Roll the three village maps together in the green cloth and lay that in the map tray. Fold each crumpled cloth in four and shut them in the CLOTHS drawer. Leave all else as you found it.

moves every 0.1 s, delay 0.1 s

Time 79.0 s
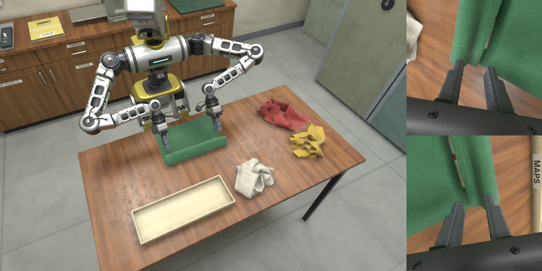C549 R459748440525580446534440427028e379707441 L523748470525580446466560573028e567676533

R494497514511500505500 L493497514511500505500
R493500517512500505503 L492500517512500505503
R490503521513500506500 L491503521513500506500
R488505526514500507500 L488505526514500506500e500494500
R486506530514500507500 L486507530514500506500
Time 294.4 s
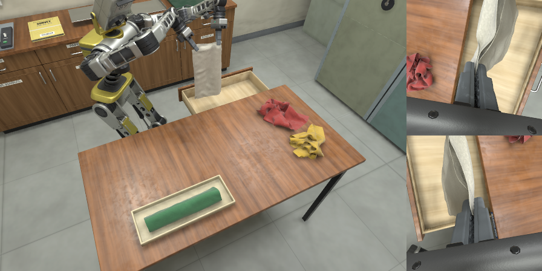C549 R494689562559580487539458418003e443643500 L523689576499589454461542582003e474678639

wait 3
R500503503 L500503503
R500506507 L501506507
R501508511 L501508511
R501509513 L501509512
R501510513 L501510513
R501510513 L501510513
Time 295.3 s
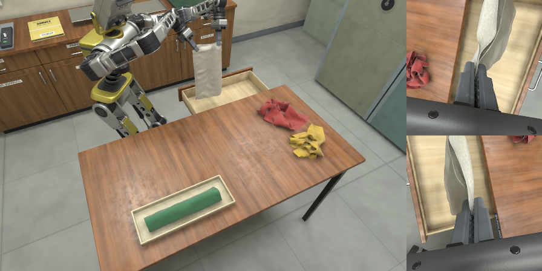C549 R494692566559580487539458418003e443645504 L523692580499589454461542582003e473680642

R501511512 L501511512
R501512511 L501512511
R500512508 L500512508
R500512505 L500512505
R500513502 L501513502
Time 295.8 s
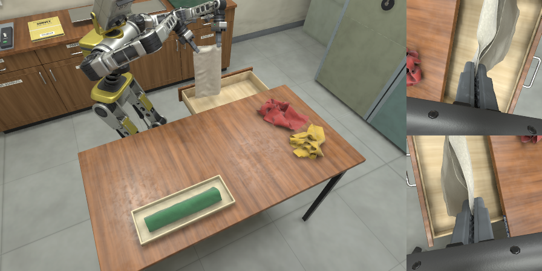C549 R495698573559580487539458418003e444648510 L524699586499589454461542582003e470682646

R501513500 L501513500
R501514498 L501514498
R501514496 L501515497
R502514494499500500500 L502514495
R504514492 L504514492499500500500
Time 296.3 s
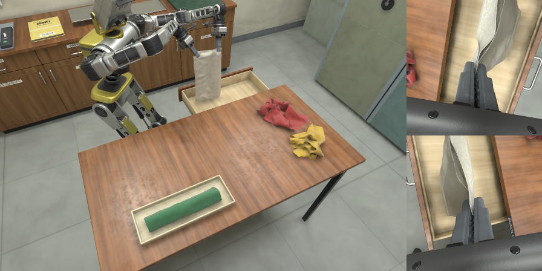C549 R495706572559580487539458418003e445652510 L524706586499589454461542582003e469685648

R506514489499500499500 L506514489498500499500
R507514486498500499500 L507514486498500499500
R507514485497500499500 L507514484498500499500
R507514484497500499500 L508514484497499499500
R507516484498500499500 L508515484497499498500
